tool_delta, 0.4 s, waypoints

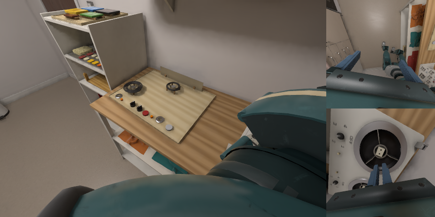R 660 413 349, 0 100 -1, -2 1 100, 10. L -413 72 -1, 0 100 0, 83 0 56, 110. Base. Head -34 46. Camera 564, 0 72 70, 100 0 0

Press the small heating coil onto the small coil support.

R498498500500500500500 L498501499500500500500 B534516531
